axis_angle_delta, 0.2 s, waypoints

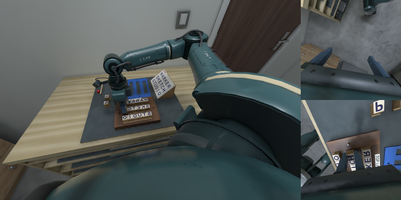R 384 -190 65, -10 8 -99, 81 -57 -13, 21. L 349 431 147, 1 -1 -100, -95 30 -1, 110. Base. Head -46 46. Camera 85 -58 433, 48 -50 -72, -72 -69 0

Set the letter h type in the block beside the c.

right position: 0.1 -0.1 -0.3; rotation: -0.65 -0.75 0.07 0.3; gripper: 0.0
left position: 0.0 0.0 0.0
head: 0.1 0.0
